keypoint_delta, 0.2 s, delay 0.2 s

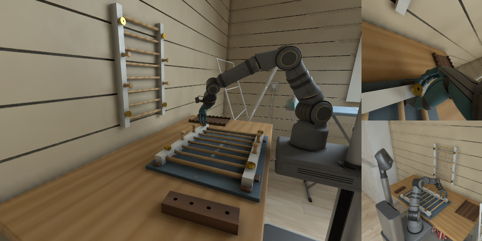R 124 246 927, 3 99 -13, -21 14 97, 36, tips 13 15 104, 20 64 106, 6 63 105. Base. Camera 309, 0 24 97, 100 0 0

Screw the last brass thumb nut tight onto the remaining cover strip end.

R487497496562500543478501490t500499501i500500500m500500500 B500500500
